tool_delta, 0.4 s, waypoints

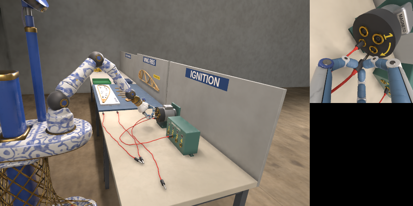R 11 528 1321, 64 73 23, 64 -35 -69, 14, tips 0 -17 132, 11 5 132, -13 8 131. Base. Camera 625, 2 30 95, 100 -7 0

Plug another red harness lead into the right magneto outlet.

R512507513497502502486t500507496i499500500m506492494 B500500500
